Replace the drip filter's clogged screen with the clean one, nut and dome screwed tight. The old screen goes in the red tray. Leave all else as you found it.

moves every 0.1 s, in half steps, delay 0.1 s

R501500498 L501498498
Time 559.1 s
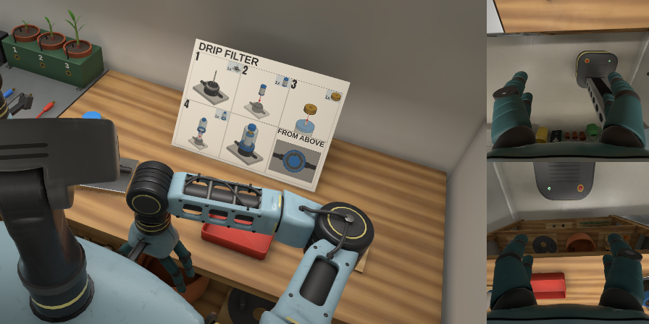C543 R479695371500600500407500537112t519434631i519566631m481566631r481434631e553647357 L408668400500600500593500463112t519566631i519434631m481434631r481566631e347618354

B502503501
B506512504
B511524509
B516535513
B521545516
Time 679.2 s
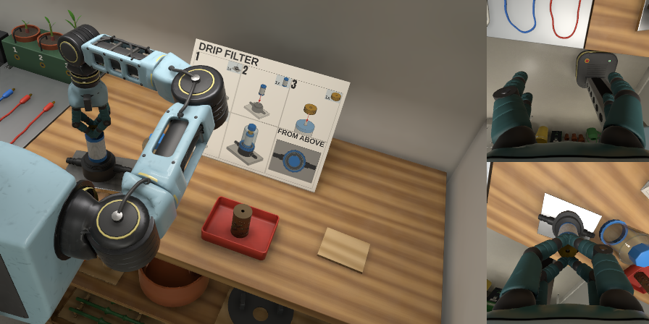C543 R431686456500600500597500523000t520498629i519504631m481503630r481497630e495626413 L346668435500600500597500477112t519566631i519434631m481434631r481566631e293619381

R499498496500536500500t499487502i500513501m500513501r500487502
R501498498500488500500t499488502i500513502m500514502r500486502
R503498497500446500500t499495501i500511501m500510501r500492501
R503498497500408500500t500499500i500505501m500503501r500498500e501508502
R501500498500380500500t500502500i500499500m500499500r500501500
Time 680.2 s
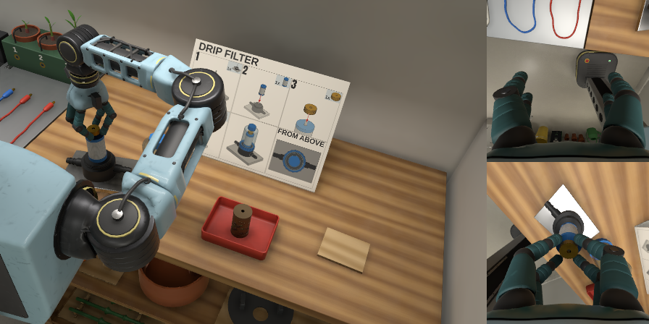C543 R431686456500600500568500573016t519484631i519516631m481516631r481484631e495629414 L346668435500600500597500477112t519566631i519434631m481434631r481566631e293619381

R501500498500354500500
R501500498500354500500e501512502
R501500498500354500500
R501500498500354500500
R501498498500354500500e497510503
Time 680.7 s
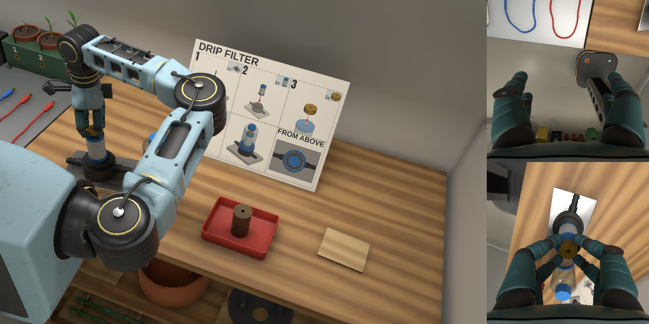C543 R431687456500600500476500597015t519484631i519516631m481516631r481484631e495631414 L346668435500600500597500477112t519566631i519434631m481434631r481566631e293619381

R501498498500354500500
R501500498500354500500
R501500498500354500500e497508503
R501500498500354500500
R501498498500354500500
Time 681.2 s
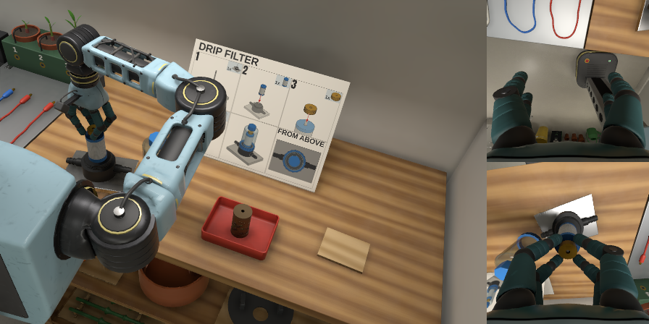C543 R431687456500600500406500533015t519484631i519516631m481516631r481484631e495634414 L346668435500600500597500477112t519566631i519434631m481434631r481566631e293619381

R501498498500354500500e495508504
R501498498500354500500
R501500498500354500500
R501500498500354500500e500504500
R501500498502354499500
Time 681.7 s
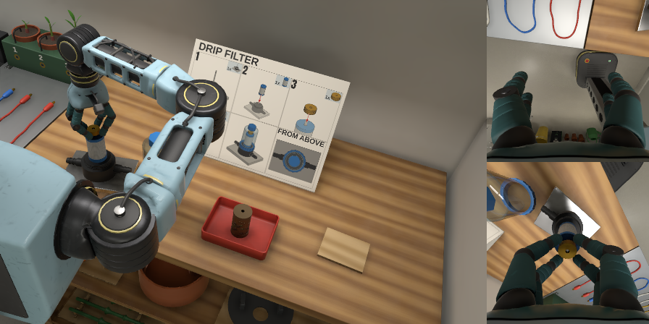C543 R431686456500600500421500439015t519484631i519516631m481516631r481484631e495635415 L346668435500600500597500477112t519566631i519434631m481434631r481566631e293619381

R501498498502354499500
R501498498502354499500
R501498498500354500500e500502500
R501500498500356500500t500506500i500495500m500495500r500505500
R501500498500368500500
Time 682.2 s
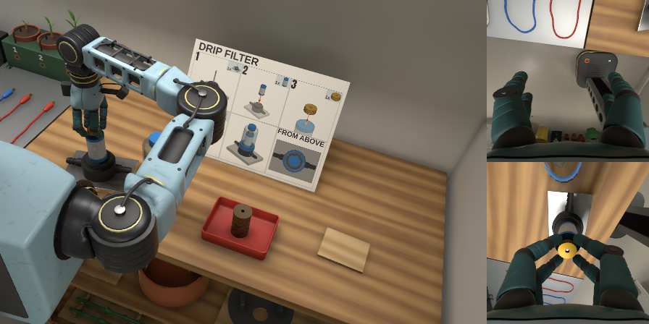C543 R431686456500600500507500400015t519484631i519516631m481516631r481484631e495637415 L346668435500600500597500477112t519566631i519434631m481434631r481566631e293619381

R501500498500388500500t500506500i500495500m500495500r500506500
R501498498500424500500t500506500i500495500m500495500r500506500
Rt500500499i500495500m500495500r500506500
Rt500498500i500495500m500495500r500501500
Rt500503499i500497499m500497499r500504498
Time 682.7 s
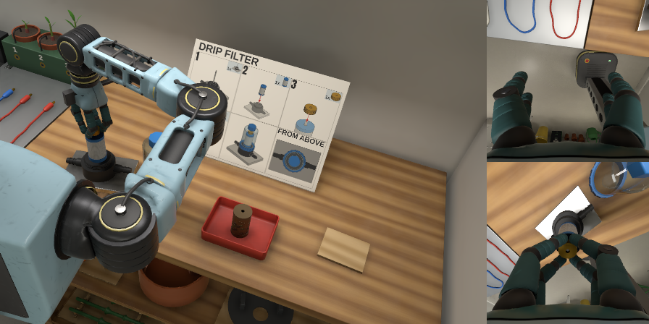C543 R431686456500600500569500428001t519492631i519510632m481509631r481491632e495637415 L346668435500600500597500477112t519566631i519434631m481434631r481566631e293619381

Rt500509497i500491495m500492495r500510495
Rt500512495i500486492m500486492r500516492
R501500498502504499500t500511495i500484492m500485492r500517492
R501498498502528499500m500486493
R501498498500560500500
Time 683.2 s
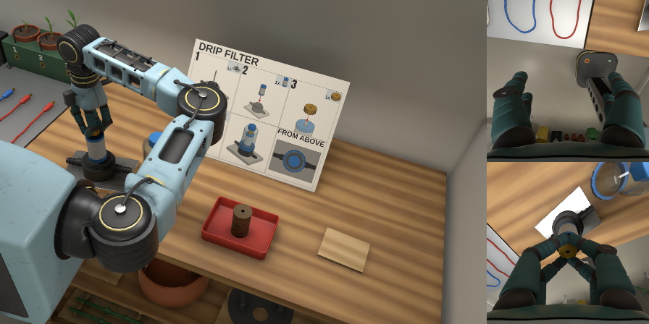C543 R431687456500600500571500429000t519495630i519507631m481506630r481494631e495637415 L346668435500600500597500477112t519566631i519434631m481434631r481566631e293619381

R501498498501594502500t499506497i500490495m500491496r500510495e498492501
R501498498501620502500
R501498498500634500500t499507497i500488494m500490495r500511494
R501498496500642500500t499508496i500487493m500488494r500513493
R501498498500644500500t499509496i500485493m500486493r500515493e494492502
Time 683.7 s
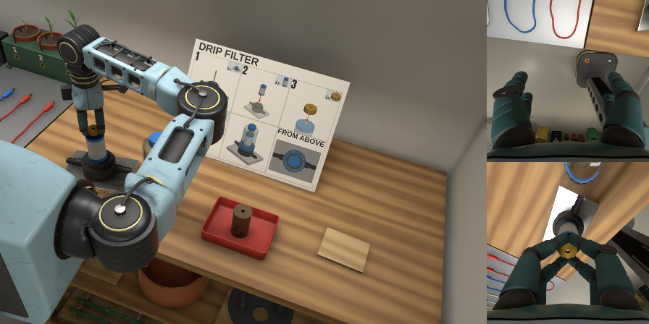C543 R431687456500600500519500402000t519495630i519508631m481506630r481494631e495636415 L346668435500600500597500477112t519566631i519434631m481434631r481566631e293619381

R501498498500646500500
R501498498500646500500
R501498496500646500500e499488498
R501498496500646500500
R501498496500646500500r500515492
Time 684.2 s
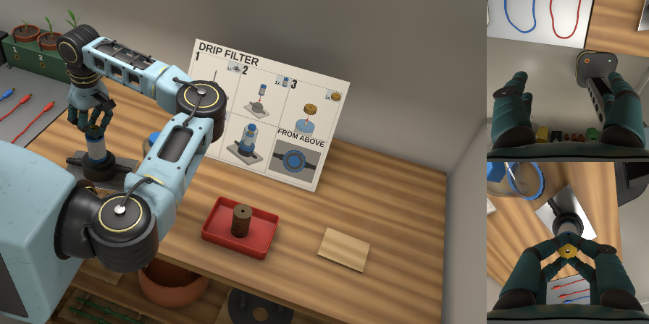C543 R431687456501600500429500430000t519495630i519507631m481506630r481494631e495635415 L346668435500600500597500477112t519566631i519434631m481434631r481566631e293619381

R501498496500646500500
R501498496501644502500e501490498
R501498496501644502500
R501498496501644502500
R501498496500646500500
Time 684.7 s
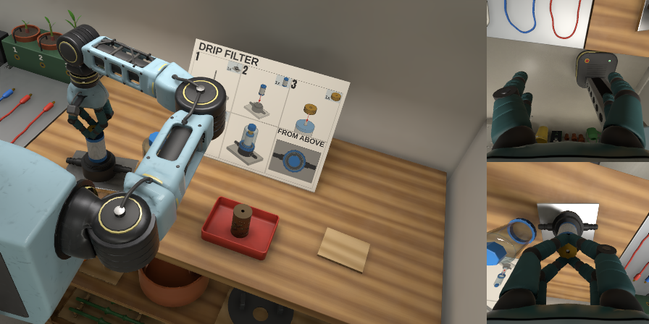C543 R431687456500600500402500521000t519495630i519507631m481506630r481494631e495633414 L346668435500600500597500477112t519566631i519434631m481434631r481566631e293619381

R501498496500646500500e499488498
R501498496500646500500
R501498496501646502500
R501498496501646502500
R501498496500646500500e498488499
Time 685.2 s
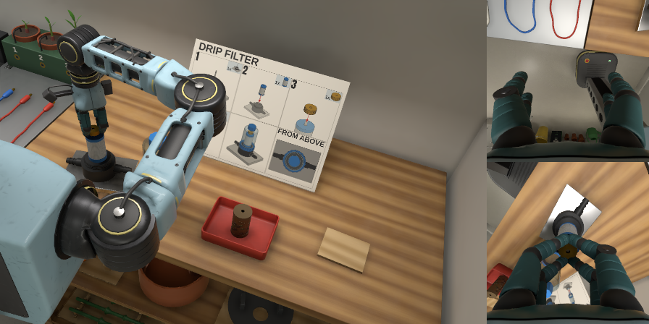C543 R431687456500600500464501593000t519495630i519507631m481506630r481494631e495632414 L346668435500600500597500477112t519566631i519434631m481434631r481566631e293619381

R501498498500646500500
R501498498500644500500
R501498498500644500500e497482497
R501498498500644500500
R501498496500646500500t500509496
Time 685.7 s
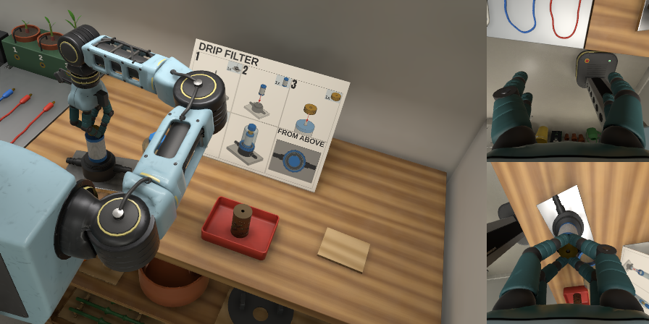C543 R431687456500600500557501582000t519495630i519507631m481506630r481494631e495629414 L346668435500600500597500477112t519566631i519434631m481434631r481566631e293619381

R501498496502644499500r500514493
R501498496502630499500t499504497i500491495m500492495r500509495
R501498496502610499500t499496500i500500499m500502499r500498499e497484497
R501498496500574500500t499490501i500507500m500509501r500491500
R501498498500536500500t499490501i500508501m500509501r500490501
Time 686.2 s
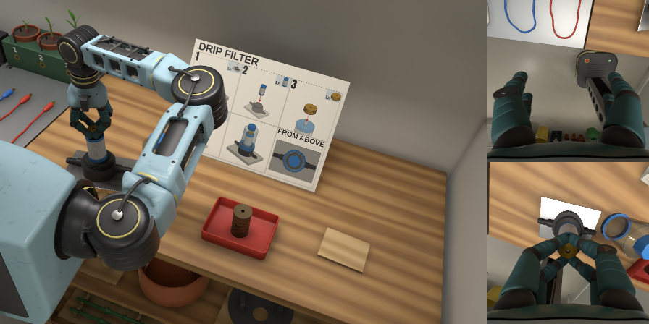C543 R431687456500600500600500504000t519494630i519508630m481507630r481494630e494627413 L346668435500600500597500477112t519566631i519434631m481434631r481566631e293619381

R501498498500488500500t500491501i500509501m500509501r500490501
R501500498500448500500t500496501i500507501m500504501r500496501
R501500498500408500500t500499500i500502500m500501500r500499500
R502500499500382500500t500501500i500499500e501516504
R501498498501364502500m500499500
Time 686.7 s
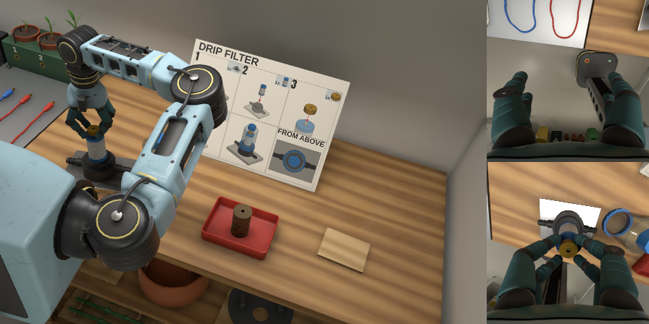C543 R431687456500600500599500510018t519483631i519518631m481516631r481484631e494627413 L346668435500600500597500477112t519566631i519434631m481434631r481566631e293619381

R501498498500358500500
R501498498500356500500e501512502
R501500498500356500500
R501500498500354500500
R501500498500354500500e501512502
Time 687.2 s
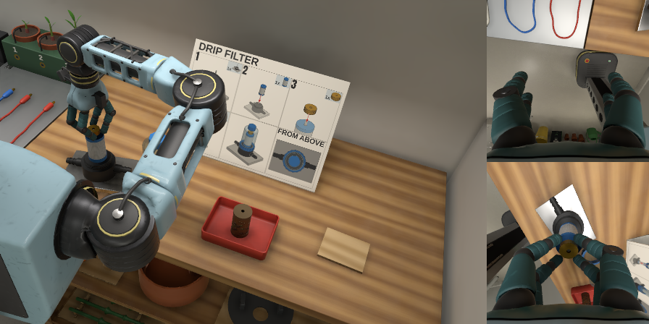C543 R431687456500600500559500581016t519484631i519516631m481516631r481484631e495630414 L346668435500600500597500477112t519566631i519434631m481434631r481566631e293619381

R501498498500354500500
R501500498500354500500
R501500498500354500500e499510502
R502498499500356500500
R502498499500356500500
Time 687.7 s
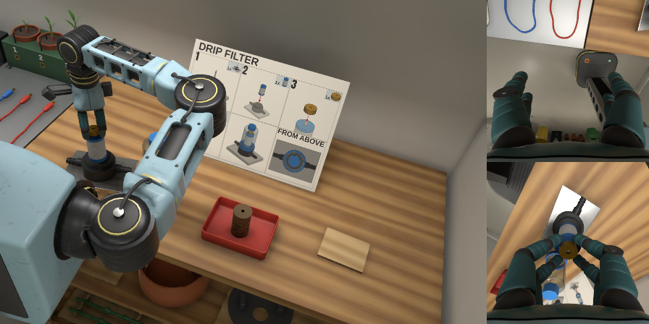C543 R431687456500600500455500589016t519484631i519516631m481516631r481484631e495632414 L346668435500600500597500477112t519566631i519434631m481434631r481566631e293619381

R501500498500356500500
R501500498500354500500e497510503
R501498498500354500500
R501498498500354500500
R501500498500354500500e500504500
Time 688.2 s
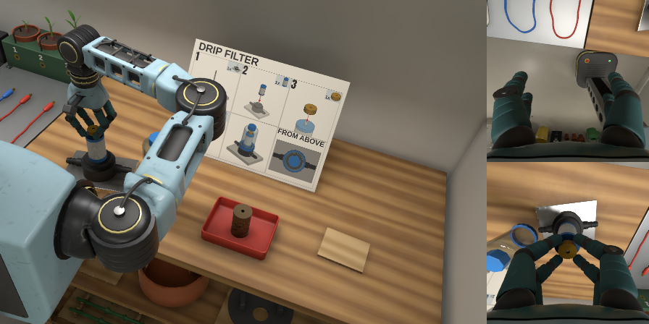C543 R431687456500600500402500522016t519484631i519516631m481516631r481484631e495634415 L346668435500600500597500477112t519566631i519434631m481434631r481566631e293619381

R501500498500354500500
R501500498502356499500
R501498498502356499500
R501498498502356499500e500502500
R501498498500354500500
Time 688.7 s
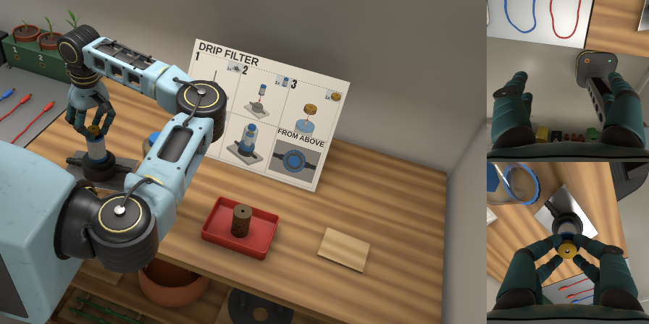C543 R431687456500600500435500424015t519484631i519516631m481516631r481484631e495636415 L346668435500600500597500477112t519566631i519434631m481434631r481566631e293619381

R501500498500354500500
R501500498500354500500
R501500498502358499500t500505500i500494500m500495500r500505500
R501498498502370499500e502504499
R501498498502390499500t500506500i500494500m500495500r500505500
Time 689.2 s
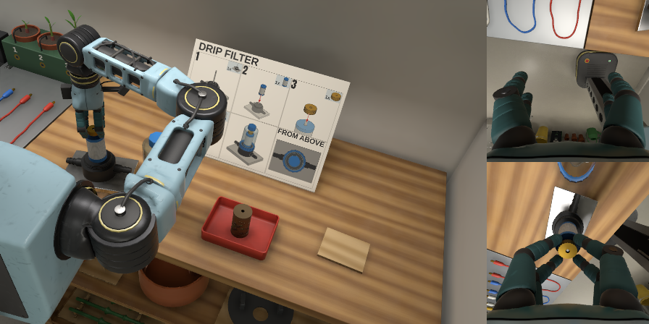C543 R431687456500600500518500402015t519484631i519516631m481515631r481484631e495637415 L346668435500600500597500477112t519566631i519434631m481434631r481566631e293619381

R501498498500426500500t500506500i500494500m500495500r500505500
R501500498500458500500t500506500i500499500m500495500r500505500
Rt500505500m500495500r500505500
Ri500500499m500495500r500505500
Rt500505498i500491497m500493497r500506498
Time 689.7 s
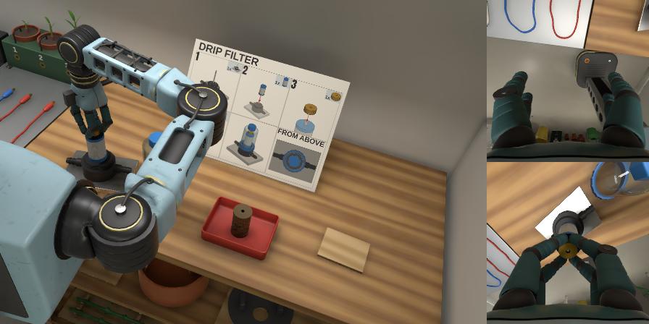C543 R431687456500600500571500429001t519493632i519510632m481509632r481491631e495637415 L346668435500600500597500477112t519566631i519434631m481434631r481566631e293619381

Rt500510495i500484493m500487493r500512494
R501500496500506500500t499513493i500479491m500482490r500517491
R501498498500530500500
R499496496500560500500t499507497i500486494m500486493r500514493
R499498496500594500500t499506497i500488494m500487494r500512494e496494501
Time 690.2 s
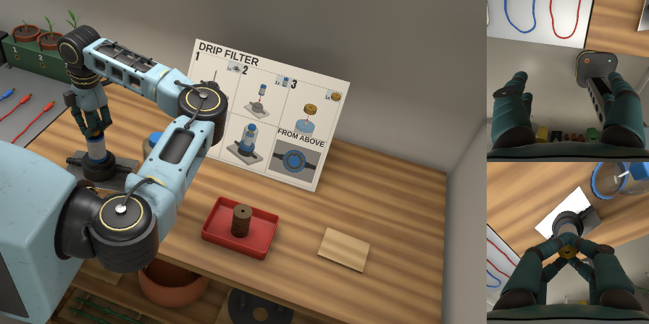C543 R431687456500600500569500427000t519498630i519505631m481506631r481494631e495638415 L346668435500600500597500477112t519566631i519434631m481434631r481566631e293619381

R501498496500620500500m500488494r500511494
R501498498500636500500t499507496i500487493m500486493r500513493
R499498498500644500500t499509496i500486492m500485492r500515492e499490498
R499498498500644500500i500485492m500484492
R501498498502646499500
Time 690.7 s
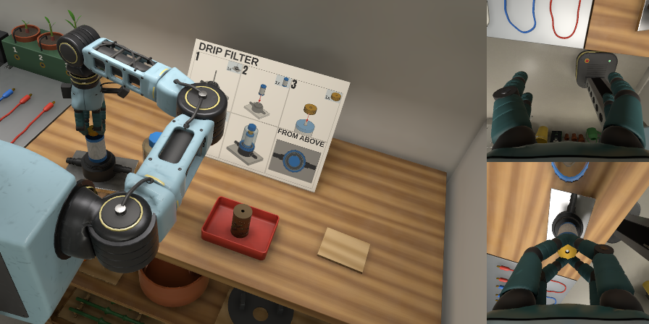C543 R431687456500600500499500400000t519497630i519504630m481506631r481494631e495637415 L346668435500600500597500477112t519566631i519434631m481434631r481566631e293619381

R501498498500646500500
R501498498500646500500t499509495e498494501
R501498498500646500500
R501498498500646500500e499486498
R501498498500646500500
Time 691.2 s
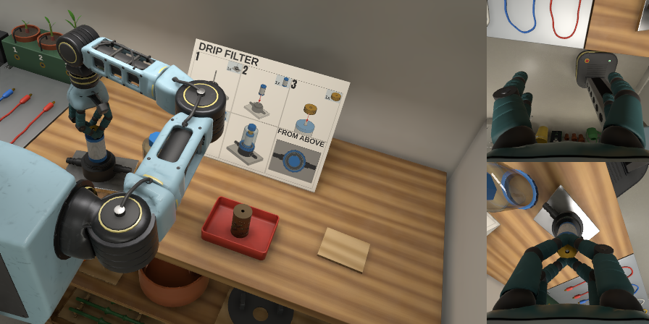C543 R431687456501600500422500438000t519497630i519504630m481502630r481496630e495635415 L346668435500600500597500477112t519566631i519434631m481434631r481566631e293619381

R501498498501646502500
R501498496501646502500
R503498495500646500500e501488498
R503498495500646500500
R501498496500646500500
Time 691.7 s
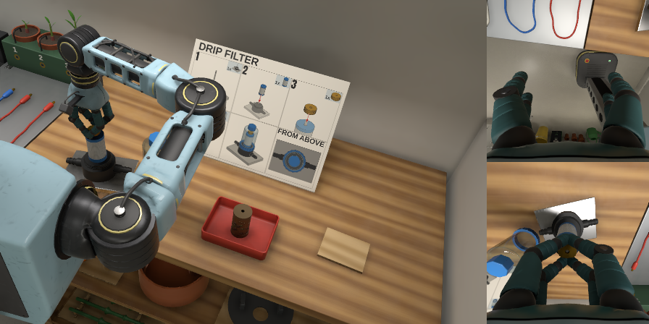C543 R431687456500600499409500540000t519497630i519504630m481502630r481496630e495634415 L346668435500600500597500477112t519566631i519434631m481434631r481566631e293619381

R501498496502646499500r500513493
R501498496500646500500e499490498
R501498496500644500500
R501498496500644500500
R501498496500646500500e498486499
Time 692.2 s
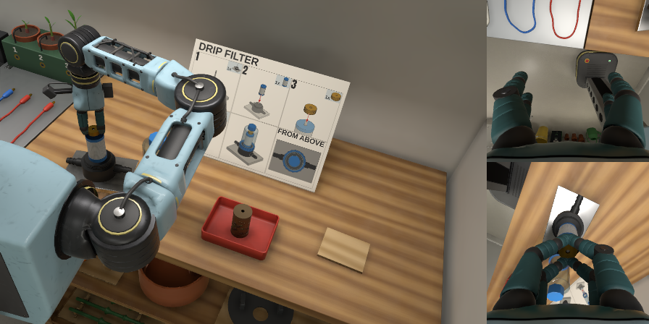C543 R431687456500600499483501599000t520498630i519504631m481502630r481497630e495632414 L346668435500600500597500477112t519566631i519434631m481434631r481566631e293619381

R501498496500646500500
R501498496500646500500
R501498496500646500500
R501498496500646500500e497482497
R501498496502644499500
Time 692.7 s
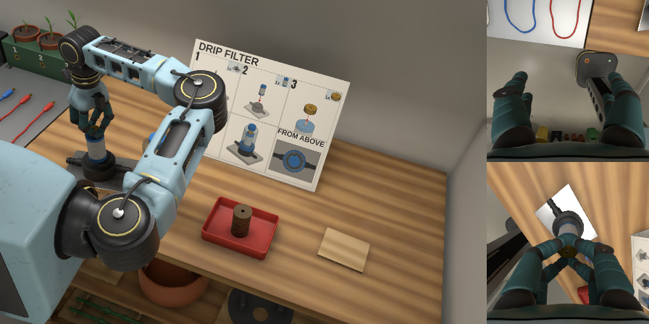C543 R431687456499600500573501568000t520498629i519505631m481503630r481497630e495629414 L346668435500600500597500477112t519566631i519434631m481434631r481566631e293619381

R501498496500630500500t499503498i500491495m500493496r500507496
R501498496500610500500t499493501i500502499m500504500r500496500
R499498496500574500500t499487501i500510500m500512501r500489501
R499498496500536500500t499487501i500512501m500513501r500488501
R501498496500488500500t499489501i500513501m500513501r500488501
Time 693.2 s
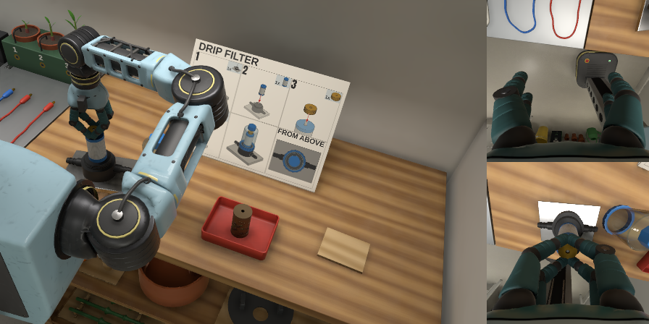C543 R431687456500600500600500492000t519493630i519506630m481506630r481494630e495627413 L346668435500600500597500477112t519566631i519434631m481434631r481566631e293619381

R503498497500446500500t500495501i500510501m500510501r500493501
R503498497500408500500t500500501m500503501r500498501e499506502
R502500499500382500500i500499500m500499500r500501500
R502500499500366500500m500497500
R501500498500358500500i500497500
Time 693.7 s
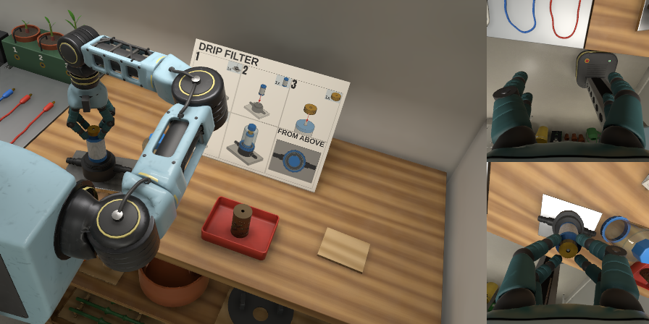C543 R431687456500600500597500525019t519484631i519519631m481518631r481483631e495628413 L346668435500600500597500477112t519566631i519434631m481434631r481566631e293619381

R501498498500354500500e501512502
R501498498500354500500
R501498498500354500500
R501500498500354500500
R501500498500354500500e501512502
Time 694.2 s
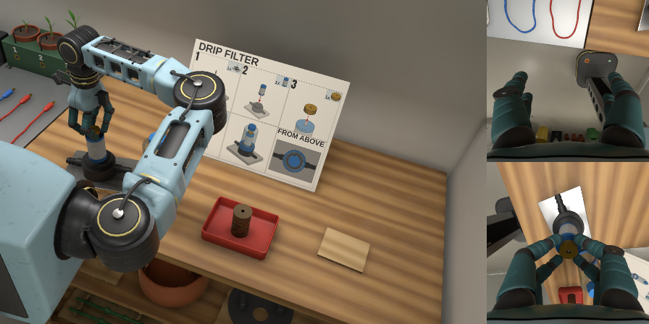C543 R431687456500600500542500591016t519484632i519516631m481516631r481484631e495630414 L346668435500600500597500477112t519566631i519434631m481434631r481566631e293619381

R501500498500356500500
R502498499500356500500
R501498498500354500500e497508503
R501500498500354500500
R501500498500354500500
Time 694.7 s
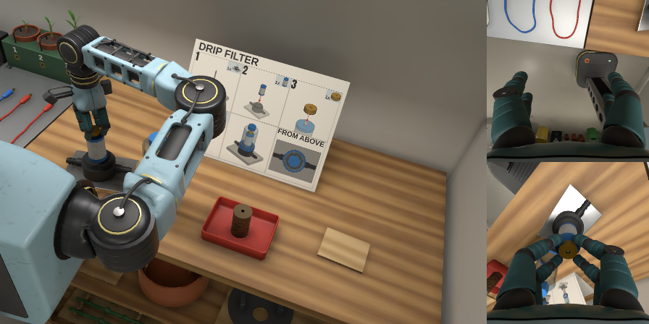C543 R431687456500600500440500580016t519484632i519516631m481516631r481484631e495633414 L346668435500600500597500477112t519566631i519434631m481434631r481566631e293619381

R501500498500354500500e497510503
R501498498500354500500
R501498498500354500500
R501498498500356500500e500502500
R501500498500356500500
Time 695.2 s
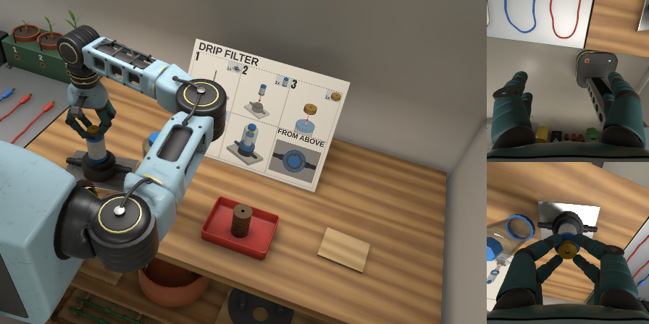C543 R431687456500600500400500493016t519484632i519516631m481516631r481484631e495635415 L346668435500600500597500477112t519566631i519434631m481434631r481566631e293619381

R501498498500356500500
R501500498500354500500
R501498498502354499500
R501500498502354499500e500502500
R501500498502354499500
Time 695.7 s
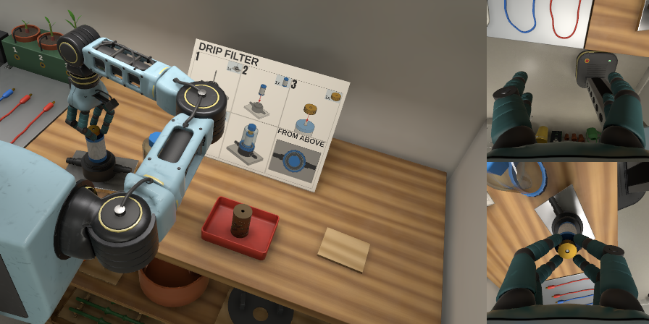C543 R431687456500600500451500413016t519484632i519516631m481516631r481484631e495636415 L346668435500600500597500477112t519566631i519434631m481434631r481566631e293619381

R501500498500354500500
R501498498500358500500t500506499i500495500m500495500r500504500
R501498498500370500500
R501498498502390499500t500506500i500495500m500495500r500504500e500502500
R501500498502426499500t500499500i500495500m500495500r500504500
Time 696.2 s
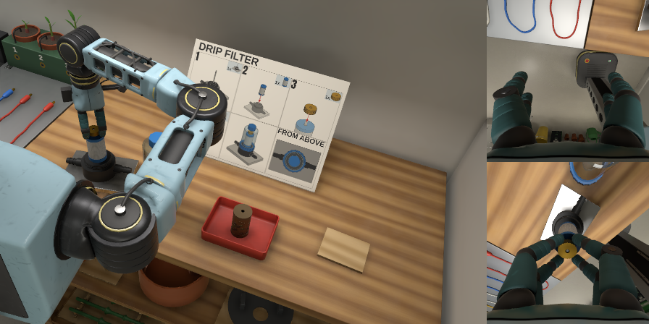C543 R431687456500600500544500410008t519488631i519513631m481513631r481487631e495638415 L346668435500600500597500477112t519566631i519434631m481434631r481566631e293619381

R501500498500458500500i500495500m500495500r500504500
Ri500495500m500495500r500504500
Rt500499500i500500499m500495500r500505500
Rt500502500i500496498m500497499r500503499
Rt500506498i500489495m500492496r500508496
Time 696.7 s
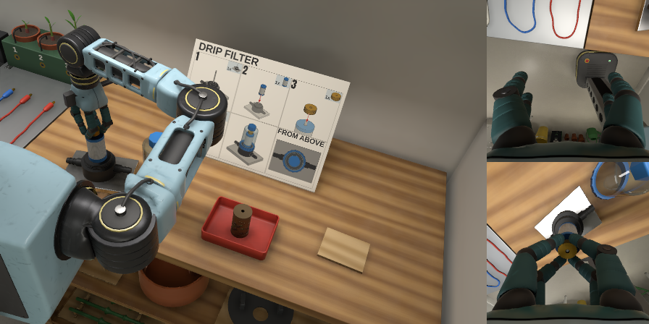C543 R431687456500600500571500429006t519488631i519509632m481507631r481490631e495637415 L346668435500600500597500477112t519566631i519434631m481434631r481566631e293619381

R501498498t500508497i500487494m500490494r500510494
hold
R499498498502516499500t500507497i500486493m500488493r500512494
R499498498502544499500m500487493r500513494
R499496498502578499500t500506497i500485493
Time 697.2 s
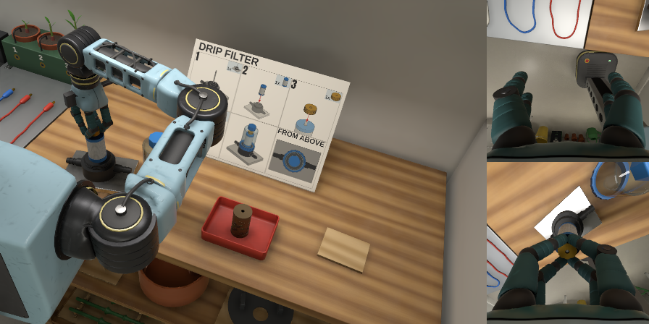C543 R431687456500600500570500428000t519493629i519507630m481505630r481493630e495638415 L346668435500600500597500477112t519566631i519434631m481434631r481566631e293619381

R499496498501610502500t499507497m500486493r500514494e498494501
R499498498501630502500
R499498498501642502500
R499498498500646500500e494492502
R499498498500648500500
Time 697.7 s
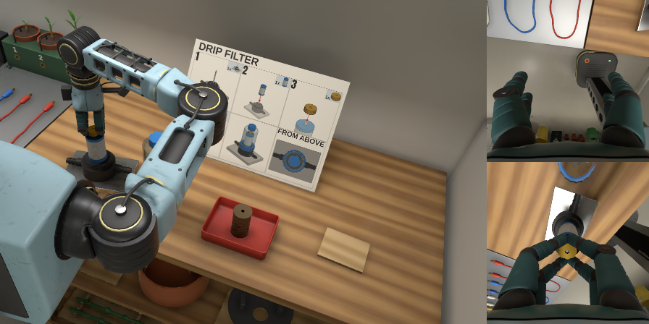C543 R431687456500600500509500400000t519493629i519506630m481505630r481494630e495637415 L346668435500600500597500477112t519566631i519434631m481434631r481566631e293619381

R502498499500648500500
R501498498500648500500e496492501
R502498499500648500500
R501498498500648500500e499488498
R501498498501648502500
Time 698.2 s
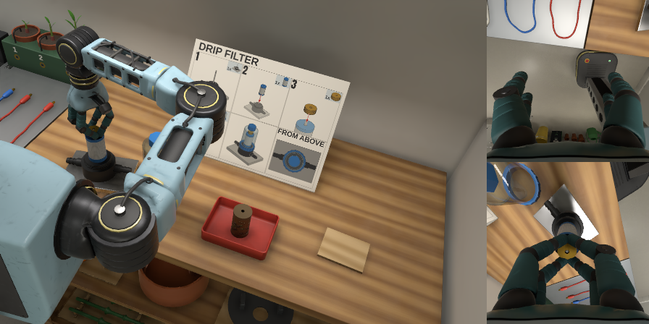C543 R431687456501600500421501439000t519493629i519506630m481505630r481494630e495636415 L346668435500600500597500477112t519566631i519434631m481434631r481566631e293619381

R503498497501648502500
R503498497501648502500t500507497i500486493r500514493e501488498
R503498497498646501500
R503498495498646501500
R503498495500646500500
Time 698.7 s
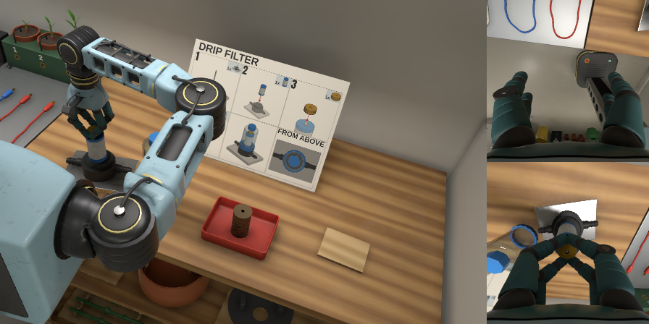C543 R431688456500600500406500533000t519493629i519506630m481505630r481494630e495634414 L346668435500600500597500477112t519566631i519434631m481434631r481566631e293619381

R503498495500648500500e501490498
R501498496500648500500
R501498496500648500500
R501498496500646500500m500485492e498488499
R501498496500646500500
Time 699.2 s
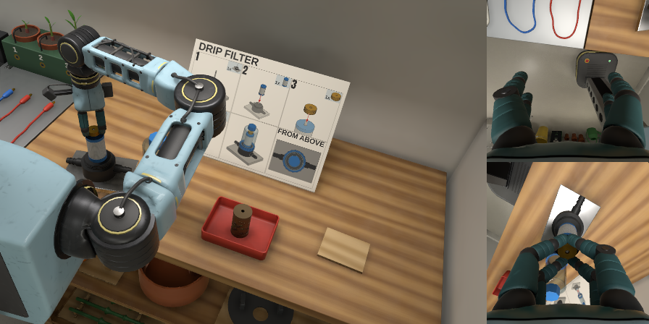C543 R431688456500600499477501597000t519493629i519506630m481506630r481494630e495632414 L346668435500600500597500477112t519566631i519434631m481434631r481566631e293619381

R500498494501646502500
R500498494501648502500e499486498
R501498496500648500500t499506497i500489494m500486493r500511494
R501498498500640500500t500506498i500490496m500488495r500506497
R501498496500624500500i500493497m500485494r500506497
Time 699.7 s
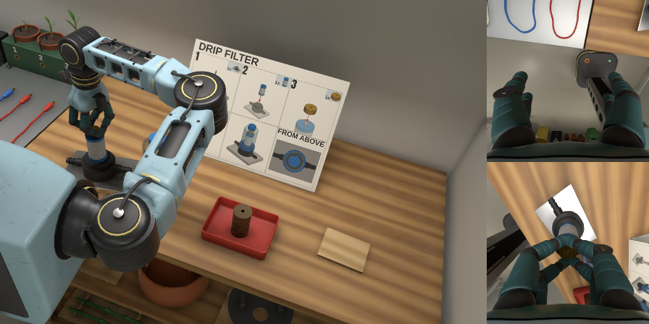C543 R431688456499600500569501573000t519493629i519500628m481507631r481499628e495630414 L346668435500600500597500477112t519566631i519434631m481434631r481566631e293619381

R499498496502594499500t500509496i500493496m500483492r500506496
R499500496500560500500t500511495i500493496m500481491r500507496
Rm500480491
R499500496t500513495
hold
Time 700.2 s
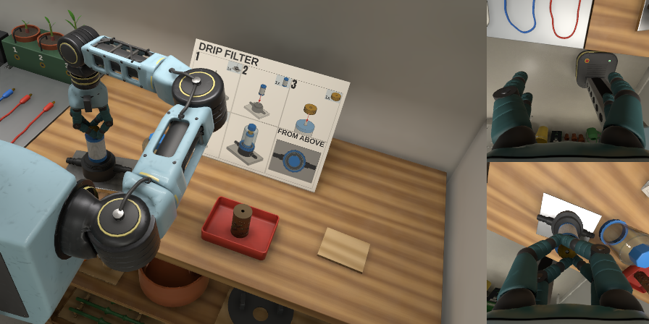C543 R431687456501600500598500522000t519488631i519497628m481510632r481501627e494628414 L346668435500600500597500477112t519566631i519434631m481434631r481566631e293619381

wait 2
Rt500511495i500497497m500482492r500503497
Rt500500498i500511502m500497497r500489502
Rt500487499i500527503m500513499r500474503
Rt500483500i500533504m500519500r500469504
Ri500538504r500463505
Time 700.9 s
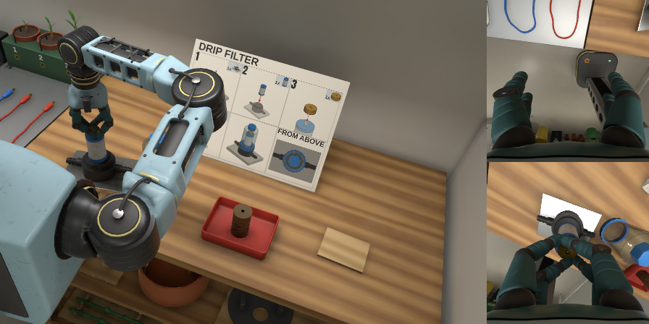C543 R431688456500600500598500520000t519484631i519498626m481512630r481501626e494629414 L346668435500600500597500477112t519566631i519434631m481434631r481566631e293619381

Ri500543505m500518501r500457506
Ri500540502m500510501r500459503
Ri500510501m500503500r500491501
Ri500495501r500505501
Ri500489501r500511501
